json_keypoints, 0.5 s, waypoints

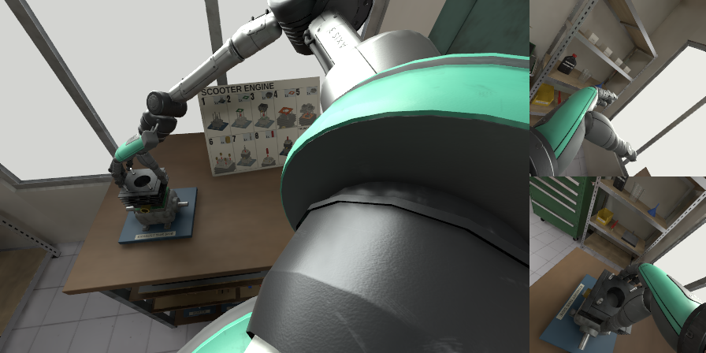R 524 -183 162, -6 14 -99, 72 69 5, 87, tips 15 -6 125, 20 97 125, 4 96 125, -13 96 122, -28 89 109. L 403 387 471, 63 -77 -10, -78 -61 -14, 96, tips 15 12 123, 21 -106 124, 4 -106 125, -13 -107 122, -28 -104 102. Base. Head -54 48. Camera 53 -64 596, 38 -55 -74, -81 -58 1
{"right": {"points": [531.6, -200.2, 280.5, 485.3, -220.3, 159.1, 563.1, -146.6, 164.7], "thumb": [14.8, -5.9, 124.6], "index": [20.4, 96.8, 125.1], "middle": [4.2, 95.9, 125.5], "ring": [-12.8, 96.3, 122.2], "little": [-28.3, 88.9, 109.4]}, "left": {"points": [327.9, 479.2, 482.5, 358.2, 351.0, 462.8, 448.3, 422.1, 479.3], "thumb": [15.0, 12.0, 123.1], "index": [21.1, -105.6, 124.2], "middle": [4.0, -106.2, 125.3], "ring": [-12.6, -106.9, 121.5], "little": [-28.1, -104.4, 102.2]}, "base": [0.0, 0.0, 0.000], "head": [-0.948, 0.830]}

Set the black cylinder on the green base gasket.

{"right": {"points": [531.2, -201.2, 275.0, 490.5, -216.1, 154.0, 557.4, -152.6, 158.9], "thumb": [17.8, 62.2, 114.7], "index": [19.8, 59.6, 122.3], "middle": [4.6, 75.6, 123.7], "ring": [-11.6, 88.5, 122.5], "little": [-29.8, 89.4, 109.2]}, "left": {"points": [326.7, 479.8, 474.9, 357.0, 351.5, 455.2, 447.1, 422.7, 471.8]}}
